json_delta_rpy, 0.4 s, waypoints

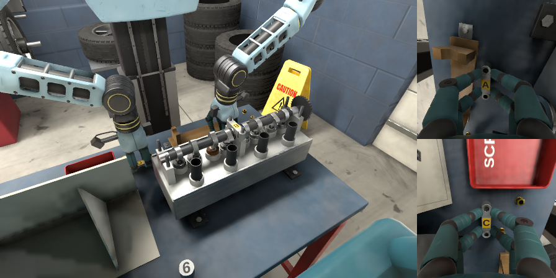R 320 -159 30, -2 0 -100, -100 -2 2, 9, tips 19 -12 130, 19 13 131, -19 12 131, -19 -13 130. L 308 111 28, -13 -2 -99, 98 18 -13, 9, tips 19 12 130, 19 -13 131, -19 -14 130, -19 12 131. Base. Camera 800 -191 509, -66 35 -66, 47 89 0

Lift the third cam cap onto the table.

{"right": {"position": {"x": -0.2, "y": 0.0, "z": -8.2}, "rotation": {"roll": 0.2, "pitch": -0.3, "yaw": 0.1}, "grip": 0.00, "thumb": {"thumb_x": 0.0, "thumb_y": 17.0, "thumb_z": -8.0}, "index": {"index_x": 0.0, "index_y": -28.0, "index_z": -17.0}, "middle": {"middle_x": 0.0, "middle_y": -28.0, "middle_z": -16.0}, "ring": {"ring_x": 0.0, "ring_y": 27.0, "ring_z": -15.0}}, "left": {"position": {"x": -0.1, "y": 0.3, "z": -9.3}, "rotation": {"roll": -0.4, "pitch": -0.5, "yaw": 0.3}, "grip": 0.00, "thumb": {"thumb_x": 0.0, "thumb_y": -15.0, "thumb_z": -7.0}, "index": {"index_x": 0.0, "index_y": 24.0, "index_z": -13.0}, "middle": {"middle_x": 0.0, "middle_y": 24.0, "middle_z": -13.0}, "ring": {"ring_x": 0.0, "ring_y": -24.0, "ring_z": -13.0}}, "base": {"forward": -0.1, "left": 0.0, "turn_left": 0.0}}
